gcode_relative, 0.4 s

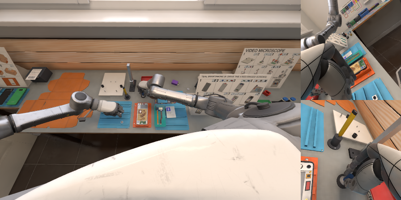R 581 -113 28, 1 0 -100, 79 61 0, 4, tips 17 39 134, 26 59 135, 6 60 134, -11 40 67. L 420 78 102, -9 -30 -95, 30 90 -31, 0, tips 23 -48 87, 19 -52 134, 6 -47 80, -11 -44 71. Base. Head -18 60. Camera 119 -20 743, 47 -16 -87, -31 -95 0

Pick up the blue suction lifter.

T1 G91 G1 X0.0 Y0.4 Z5.0 A0.0 B0.0 C0.0 S0.0
T2 G91 G1 X1.3 Y9.0 Z2.2
